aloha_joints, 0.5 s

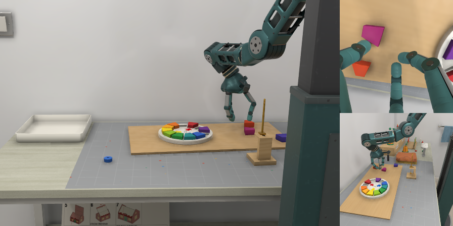R joints -29 29 56 -31 -115 -54, 444 142 67, -7 -3 -100, 24 97 -4, 35, tips 0 -54 153, 10 6 153, -10 6 152. Torso joints 762. Base. Camera -1004 432 497, 96 -4 -28, -3 -100 1
[-0.499, 0.501, 0.979, -0.539, -2.004, -0.948, 0.24, 0.000, -0.054, 0.153, 0.010, 0.006, 0.153, -0.010, 0.006, 0.152, 0.762, 0.000, 0.000, 0.000]

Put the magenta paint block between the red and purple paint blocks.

[-0.478, 0.291, 1.295, -0.618, -1.932, -1.128, 0.24, 0.000, -0.055, 0.153, 0.011, 0.006, 0.153, -0.010, 0.006, 0.153, 0.762, 0.000, 0.000, 0.000]
